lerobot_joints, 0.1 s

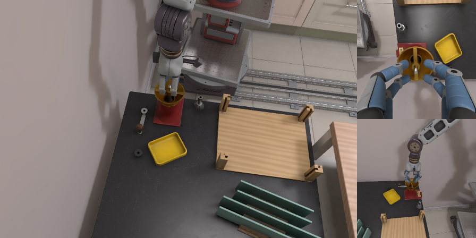R joints 6 34 104 0 42 -16, 830 -62 178, 0 0 -100, 99 17 0, 30, tips 18 -23 147, 18 23 147, -18 23 146, -18 -23 147. Torso joints 413. Base. Camera 1398 95 929, -52 -11 -85, -29 96 6
{"j1.pos": 6.5, "j2.pos": 34.0, "j3.pos": 104.0, "j4.pos": 0.0, "j5.pos": 41.7, "j6.pos": -16.4, "grip.pos": 24, "thumb_x.pos": 18.4, "thumb_y.pos": -22.9, "thumb_z.pos": 146.6, "index_x.pos": 18.4, "index_y.pos": 23.2, "index_z.pos": 146.5, "middle_x.pos": -18.4, "middle_y.pos": 22.9, "middle_z.pos": 146.4, "ring_x.pos": -18.4, "ring_y.pos": -22.7, "ring_z.pos": 146.8, "t1.pos": 413.1, "forward.pos": 0.0, "left.pos": 0.0, "turn_left.pos": 0.0}

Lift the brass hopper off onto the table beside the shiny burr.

{"j1.pos": 6.5, "j2.pos": 36.4, "j3.pos": 104.6, "j4.pos": 0.2, "j5.pos": 38.8, "j6.pos": -16.5, "grip.pos": 24, "thumb_x.pos": 18.4, "thumb_y.pos": -22.6, "thumb_z.pos": 146.4, "index_x.pos": 18.4, "index_y.pos": 24.0, "index_z.pos": 146.6, "middle_x.pos": -18.4, "middle_y.pos": 22.7, "middle_z.pos": 146.5, "ring_x.pos": -18.4, "ring_y.pos": -22.6, "ring_z.pos": 146.7, "t1.pos": 413.1, "forward.pos": 0.0, "left.pos": 0.0, "turn_left.pos": 0.0}
